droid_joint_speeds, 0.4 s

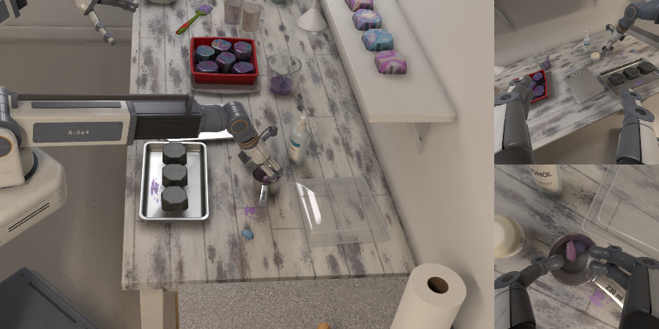R joints 32 81 142 2 -53 69, 618 -522 58, 40 -22 -89, -24 -96 13, 34, tips 0 -26 129, 12 24 131, -12 24 131. L joints 3 100 17 54 -73 9, 585 5 317, 42 -76 -50, -90 -38 -20, 126, tips 0 75 145, 12 -74 147, -12 -74 147. Torso joints 715. Camera -533 -1256 1308, 61 43 -67, 63 -77 8

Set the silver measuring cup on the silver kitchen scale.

[0.01, 0.04, 0.004, 0.02, -0.09, -0.09, 0.72, 0.000, 0.000, 0.000, 0.000, 0.000, 0.000, 0.000, 0.000, 0.000, 0.00, 0.00, 0.000, 0.00, 0.00, 0.00, 0.00, 0.000, 0.000, 0.000, 0.000, 0.000, 0.000, 0.000, 0.000, 0.000, 0.000]
